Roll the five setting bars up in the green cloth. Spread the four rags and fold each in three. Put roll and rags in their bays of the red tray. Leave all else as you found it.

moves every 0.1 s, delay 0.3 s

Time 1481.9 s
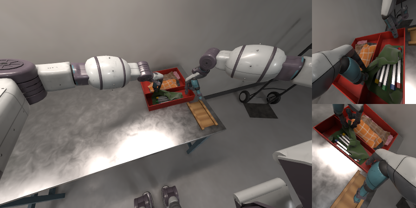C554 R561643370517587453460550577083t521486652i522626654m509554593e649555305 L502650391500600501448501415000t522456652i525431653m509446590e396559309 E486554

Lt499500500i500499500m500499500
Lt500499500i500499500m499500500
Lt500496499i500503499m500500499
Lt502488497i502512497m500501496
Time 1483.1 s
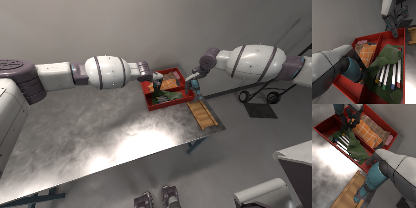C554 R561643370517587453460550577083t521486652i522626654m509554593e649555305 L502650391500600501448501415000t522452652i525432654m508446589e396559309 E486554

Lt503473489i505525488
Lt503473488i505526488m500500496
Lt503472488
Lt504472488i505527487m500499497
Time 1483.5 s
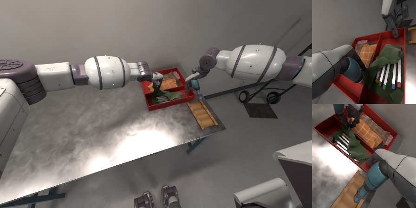C554 R561643370517587453460550577083t521486652i522626654m509554593e649555305 L502650391500600501448501415000t522452652i525432653m509446584e396559309 E486554

Lm500499498
Lm500499498
hold
Li504528487
hold
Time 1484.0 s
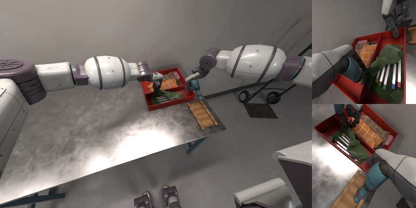C554 R561643370517587453460550577083t521486652i522626654m509554593e649555305 L502650391500600501448501415000t522452652i526432654m509445579e396560309 E486554

hold
L500498499t503471487
L500496498500501500500
L500494497500502500500
L500493497500503500500
L500493497500503500500
L499493496500504500500
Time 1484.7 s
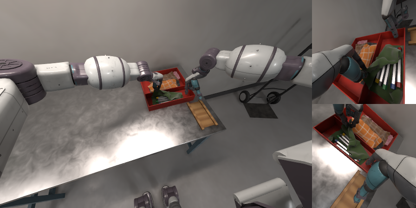C554 R561643370517587453460550577083t521486652i522626654m509554593e649555305 L502649391500600501448501415000t522452652i526433654m509444579e395559309 E486554

L499495495500504500500
L499496496500504500500
L500499495499505500500
L501500494499506500500
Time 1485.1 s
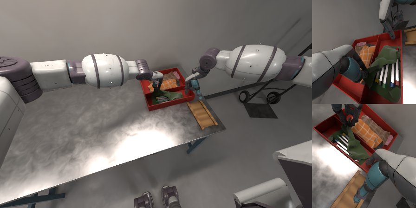C554 R561643370517587453460550577083t521486652i522626654m509554593e649555305 L502646389501600501444501417000t522452652i526433654m509444579e394557308 E486554

L501502493499507499500
L500502492499508499500e498493500
L500502492498509499500
L501501492498510499500
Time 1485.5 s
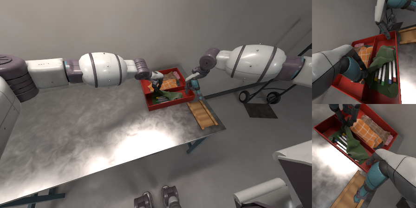C554 R561643370517587453460550577083t521486652i522626654m509554593e649555305 L502645387500600501438501422000t522452652i526433654m509444579e393555308 E486554

L500503490498510499500
L500503490498510498500
L500503491497510498500
L501504492497510499500
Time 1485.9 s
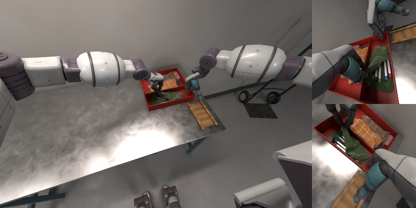C554 R561643370517587453460550577083t521486652i522626654m509554593e650555305 L502646384501600499430501429000t522452652i526433654m509444579e392553308 E486554

L501504493498509499500
L501504493498508499500
L500504494498508500500e501505500
L500504495499507500500e502505500
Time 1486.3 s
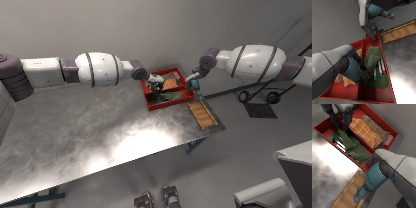C554 R561643370517587453460550577083t521486652i522626654m509554593e650555305 L502648379503600496419500441000t522452652i526433654m509444579e391554307 E486554

L501506495499507500500e502508500
L501507495498507500500e502510500
L501508495498507500500e504511500
L500507497498507500500e504509500
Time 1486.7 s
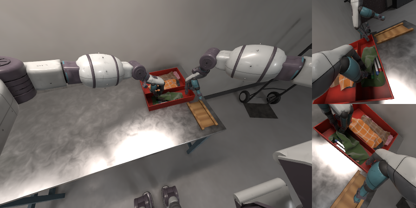C554 R561643370517587453460550577083t521486652i522626654m509554593e649555305 L503649377503600494413499451000t523452652i526433654m509444579e391556307 E486554

L500508496499507501500e505509500
L501510495499506501500e504510501
L501506498499505501500
L500506497499505501500
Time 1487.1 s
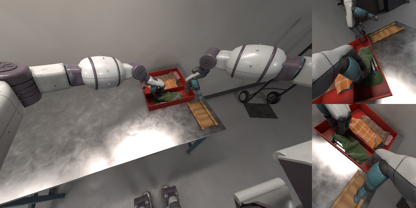C554 R561643370517587453460550577083t521486652i522626654m509554593e649555305 L503652375502600491408498460000t523452652i526433654m509444579e392560307 E486555

L500505498499504500500
L500504499
L500503499500501500500
hold
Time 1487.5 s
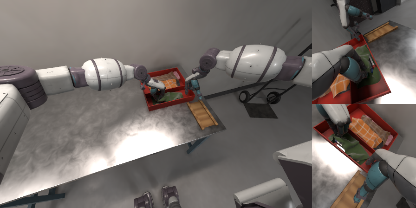C554 R561643370517587453460550577083t521486652i522626654m509554593e650555305 L503655373500599490406496467000t523452652i526433654m509444579e394564307 E486554

hold
hold
hold
L499501499
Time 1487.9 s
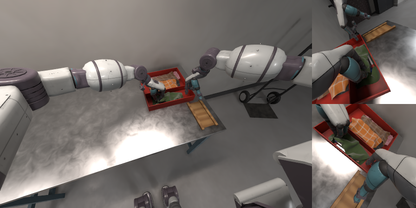C554 R561643370517587453460550577083t521486652i522626654m509554593e649555305 L503657373499599489405496470000t523452652i526433654m509444579e395565307 E486554

L498502498
L498502497
L499502497
Lt501480492i502518492m500500503
Lt500498498i499501498m500500507
Lt499511501i497488501m500503511
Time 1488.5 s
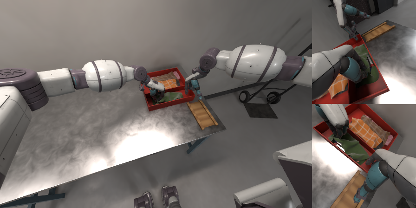C554 R561643370517587453460550577083t521486652i522626654m509554593e650555305 L502657372499599489405496470000t523452652i526433654m509444579e394565307 E486554

Lt500514501i498486501m500501506
L499500500t500514502i498486502
Lt499506501i499494501m500500503
L500500500t500501500i500499500m500500503
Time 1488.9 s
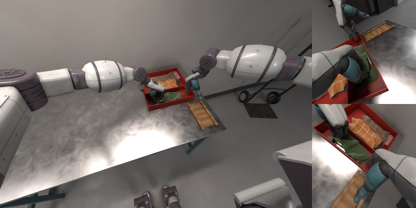C554 R561643370517587453460550577083t521486652i522626654m509554593e649555305 L502657372499599489405496470000t522453652i525431653m509445585e394565306 E486554

Lt500499500i500501500
Lm500499503
hold
hold
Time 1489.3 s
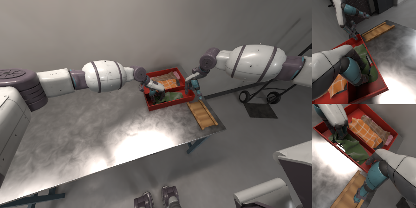C554 R561643370517587453460550577083t521486652i522626654m509554593e650555305 L502657372499599489405496470014t521466653i523418655m509446589e394565306 E486554

L500499500
hold
hold
hold
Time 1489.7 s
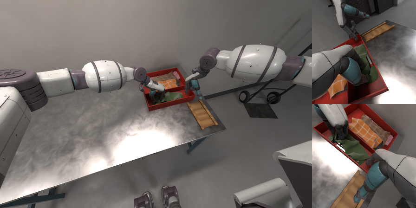C554 R561643370517587453460550577083t521486652i522626654m509554593e650555305 L502657372499599489405496470013t521465653i523419655m509446593e394565306 E486554

L500499500
L500496500
L500493499
L500490498
L501489497
L501490497
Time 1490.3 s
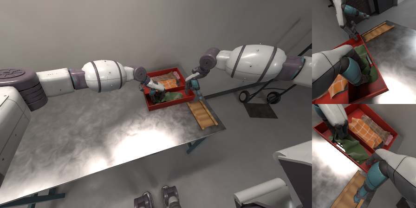C554 R561643370517587453460550577083t521486652i522626654m509554593e650555305 L502657372499599489405496470013t521465653i523419655m509446593e393565306 E486554

L501493497e499492501
L501497496499500499500
L501499496497501498500
L501502494496502497500
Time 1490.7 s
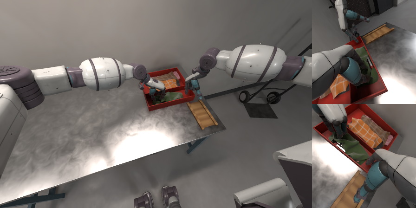C554 R561643370517587453460550577083t521486652i522626654m509554593e650555305 L503652371499599490405496470013t521465653i523419655m509446593e392563306 E486554

L501501493495502496500
L501502492494502495500
L501502494494502495500
L501503495496502496500
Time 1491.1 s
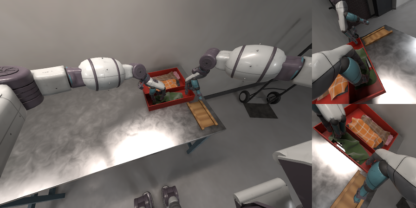C554 R561643370517587453460550577083t521486652i522626654m509554593e649555305 L503652369501599487404497471013t521465653i523419655m509446593e392563306 E486554

L501503496497501498500
L501505497
L501506498
L500508499
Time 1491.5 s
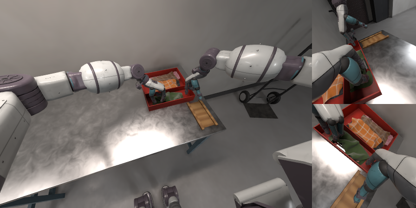C554 R561643370517587453460550577083t521486652i522626654m509554593e650555305 L504652366508598479403502474013t521465653i523419655m509446593e391569304 E486554

L500508499
L500509499
L500509499e502503500
L500508500e502503500
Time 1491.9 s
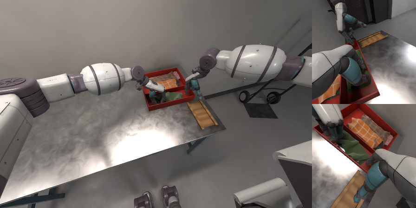C554 R561643370517587453460550577083t521486652i522626654m509554593e649555305 L504655364508597478403502474013t522465653i523419655m509446593e392571304 E486554

L500505500e501502500
Le500502500
L500501500
hold
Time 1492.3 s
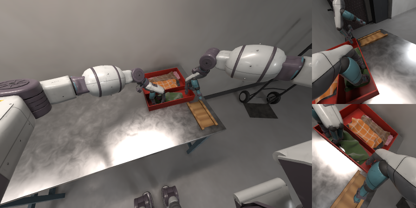C554 R561643370517587453460550577083t521486652i522626654m509554593e649555305 L504659364508597478403502474013t521465653i523419655m509446593e392573303 E486554

L500501500
hold
hold
L500501500500500499500t500499500i500501500
L499501500500500497500
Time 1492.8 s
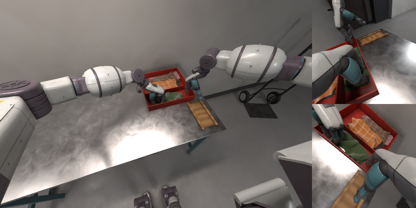C554 R561643370517587453460550577083t521486652i522626654m509554593e650555305 L504659364508597478403502474012t521465653i523419655m509446593e392574303 E486554

L498502500501501496500t500498500i500502500
L498502500501501495500t500496499i501504499m500500499
L498502499501500494500t500493498i501508498m500500496
L498502499501500494500t501490497i502510497
L498501500501500495500t501491498i501509498m500500496
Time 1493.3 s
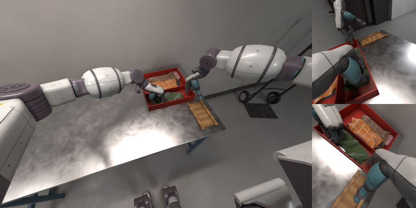C554 R561643370517587453460550577083t521486652i522626654m509554593e649555305 L504659364511597478403505474011t522464653i523420655m509446593e391576302 E486554

L499501500501500496500t501488497i502511497m500500496
L499501500501500496500t501488496i502511496m500500496e497505495
L500501499501500496500t501489497i502510497m500500496
L499500500t501491498i501508498m500500496
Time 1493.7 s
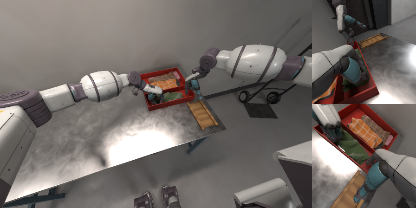C554 R561643370517587453460550577083t521486652i522626654m509554593e650555305 L504660364518596479404513475000t522456651i525429653m509446589e389581298 E486554

L499500499500501498500t501492498i501507498m500500496
Lt500492498i501508498m500500496
L500501500500500499500t500494498i501506498m500500497
L500501500t500493498i501507498m500499497
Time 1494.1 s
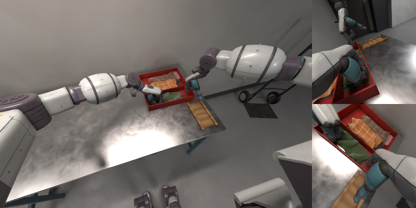C554 R561643370517587453460550577083t521486652i522626654m509554593e649555305 L503660364523595481405519475000t523452651i525432653m509445584e388583296 E486554

L499502499t500491497i501508497
Lt501489497i502510497m500499499
Lt501483494i502516494
L500501500500500501500t502479492i503520491
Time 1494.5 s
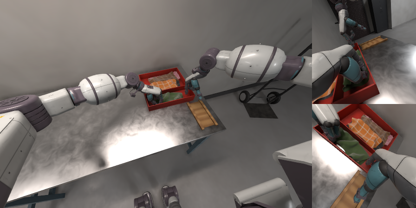C554 R561643370517587453460550577083t521486652i522626654m509554593e649555305 L503660364525595481405520476000t522452651i525432653m509445580e388584295 E486554

L500501500500500502500t502475490i504524489
L500500500500499502500t503474489i505525488
L500500500499499503500t503473489i505526488
L500501500499499504500t503473488
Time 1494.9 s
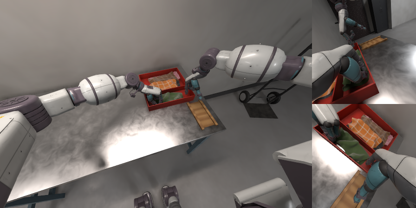C554 R561643370517587453460550577083t521486652i522626654m509554593e649555305 L503661364524595481405520476000t522452652i525432653m509444579e388584295 E486554

hold
Lt503472488i505527487
hold
hold
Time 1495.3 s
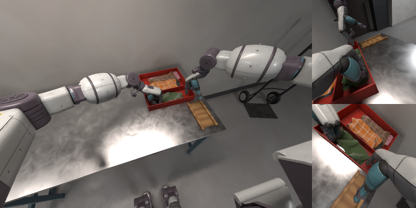C554 R561643370517587453460550577083t521486652i522626654m509554593e649555305 L503661364521596480405515475000t522452652i525432653m509444579e388582297 E486554

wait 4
L500499499500500501500
L501497499499500502500
L501496500499500503500
L501495500499500504500
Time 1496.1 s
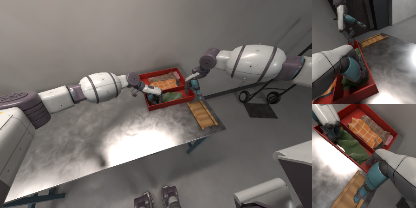C554 R561643370517587453460550577083t521486652i522626654m509554593e649555305 L503661364520596480404515474000t522452652i525432654m509444579e388581297 E486554

L501494500499500504500
L501494499499500504500
L501494499499500505500
L501494500499499505500
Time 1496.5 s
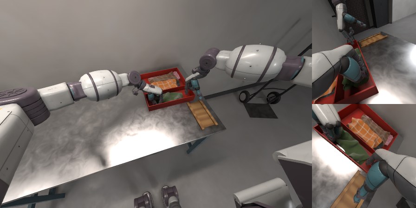C554 R561643370517587453460550577083t521486652i522626654m509554593e649555305 L503659364515597479404510474000t522452652i525432654m509444579e389578299 E486554

L501494500499499504500
L501495499499500504500e503487506
L501496499e503489506
L501497500499500502500e502492504
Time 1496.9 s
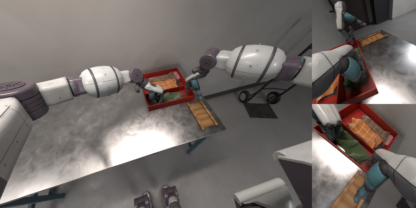C554 R561643370517587453460550577083t521486652i522626654m509554593e649555305 L503657364510597478404504473000t522452652i525432654m509444579e390573302 E486554

L500499499
R500499500
hold
hold
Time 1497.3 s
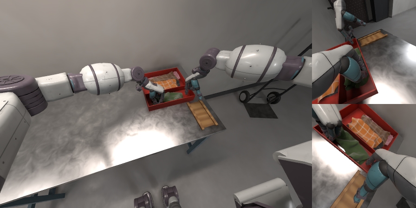C554 R561643370517587453460550577083t521486652i522626654m509554593e649555305 L503656363506597477404500473000t522452652i525432654m509444579e391569304 E486554

L500498499501500500500
L500497499501499499500
L500495499502499499500
L501494499502499499500
L501493499502499498500
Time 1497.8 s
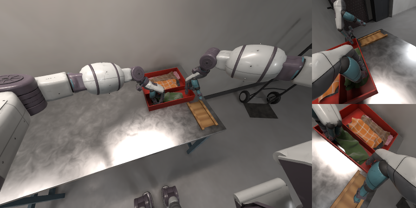C554 R561643370517587453460550577083t521486652i522626654m509554593e650555305 L503655363506597477404499473000t522452652i525432654m509444579e391569304 E486554

L501493498502498498500
L501493498502498498500
L501492499502498498500
L500493499502498498500
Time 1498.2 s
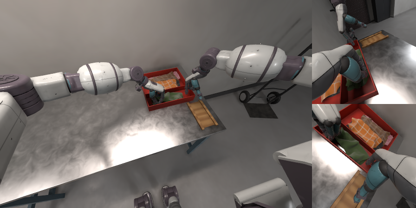C554 R561643370517587453460550577083t521486652i522626654m509554593e650555305 L503653363508598480404502471000t522452652i525432654m509444579e389568303 E486554

L500493499502499499500
L500494499502499499500
L500494499502498498500
L500494498502498498500
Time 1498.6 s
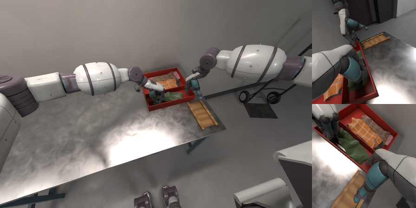C554 R561643370517587453460550577083t521486652i522626654m509554593e650555305 L504650363511598483405506469000t521451652i525432654m509444579e386567301 E486554

L500494498503498498500
L501494498503498498500
L502494498502498498500
L501494499502497498500e495493498
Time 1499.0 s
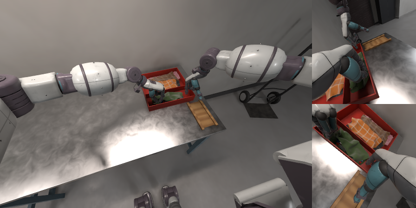C554 R561643370517587453460550577083t521486652i522626654m509554593e650555305 L504648362514598486406508467000t521451652i525432654m509444579e384566300 E486554

L501494499503497498500
L500494498503498498500
L500494498502498498500
L501495498502498498500
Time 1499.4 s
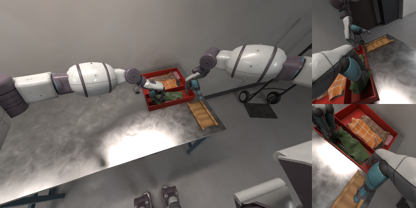C554 R561643370517587453460550577083t521486652i522626654m509554593e650555305 L505645362517598491408512464000t521451652i525432654m509444579e382564299 E486554

L501495498502498498500
L501496498502498498500
L500496499502498498500
L500496499502498499500
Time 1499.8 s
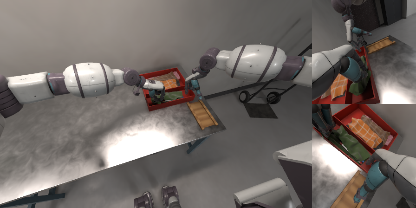C554 R561643370517587453460550577083t521486652i522626654m509554593e650555305 L505643362520598495409516461000t521451652i525432654m509444579e380563298 E486554

L500496499501498499500
L501497499501499499500
L501499499
hold
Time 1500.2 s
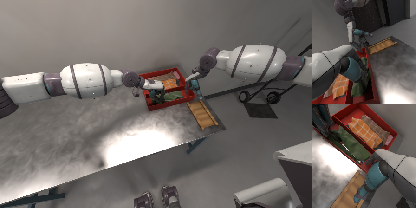C554 R561643370517587453460550577083t521486652i522626654m509554593e650555305 L505642361522598498411519459000t521451652i525432654m509444579e378561296 E486554

L500499500
hold
hold
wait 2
R501503500499499501500
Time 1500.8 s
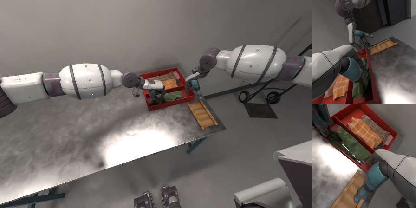C554 R561643370517587453460550577083t521486652i522626654m509554593e649555305 L506641361522597499411520459000t521451652i525432654m509444579e377561296 E486554

R502506500
R504509500498499502500
R505511500498498503500
R505513499498498503500
R505514499498498503500
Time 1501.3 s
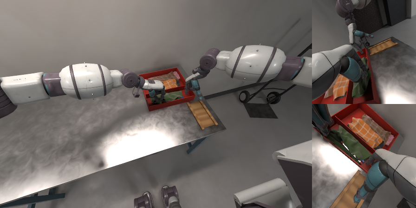C554 R562644370517586452459550576083t521486652i522626654m509554593e649555305 L506641361522597499411520459000t521451652i525432654m509444579e377561296 E486554

R504512500498498503500
R504511500498499503500
R503509499498499502500
R502506499499499502500
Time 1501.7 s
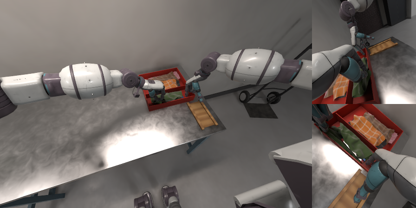C554 R564649370515585450455551573083t521486652i522626654m509554593e650557304 L506641361522597499411520459000t521451652i525432654m509444579e377561296 E486554

R499503499
R498501499
R496500498
R494500498e498497503
